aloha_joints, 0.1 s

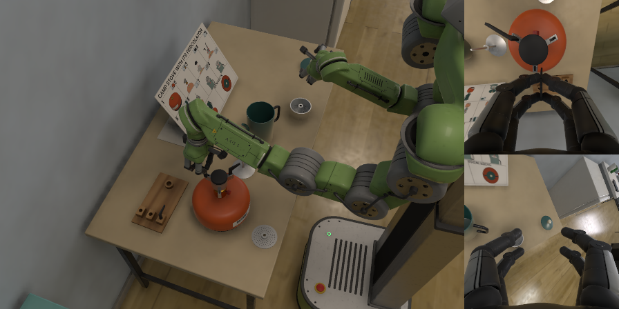R joints -1 -65 75 104 -8 -113 138, 354 -369 328, 26 -70 -67, -43 -70 57, 63, tips 18 -39 147, 18 40 147, -18 39 146, -18 -39 146. L joints -11 23 46 40 49 -133 -43, 621 91 266, 5 -1 -100, 22 97 0, 0, tips 19 5 146, 18 -8 146, -18 -7 146, -18 7 146. Torso joints 751. Base. Camera 305 745 1382, 17 -54 -83, -96 -27 -3
[-0.194, 0.402, 0.799, 0.693, 0.861, -2.328, -0.743, 0.00, 0.019, 0.005, 0.146, 0.018, -0.008, 0.146, -0.018, -0.007, 0.146, -0.018, 0.007, 0.146, -0.022, -1.134, 1.308, 1.808, -0.137, -1.968, 2.403, 0.50, 0.018, -0.039, 0.147, 0.018, 0.040, 0.147, -0.018, 0.039, 0.146, -0.018, -0.039, 0.146, 0.751, 0.000, 0.000, 0.000]

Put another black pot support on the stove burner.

[-0.211, 0.409, 0.788, 0.685, 0.861, -2.316, -0.743, 0.00, 0.018, -0.021, 0.128, 0.018, 0.031, 0.118, -0.018, 0.029, 0.120, -0.018, -0.031, 0.118, -0.022, -1.135, 1.308, 1.809, -0.137, -1.968, 2.403, 0.50, 0.018, -0.039, 0.147, 0.018, 0.039, 0.146, -0.018, 0.040, 0.146, -0.018, -0.039, 0.146, 0.751, 0.000, 0.000, 0.000]
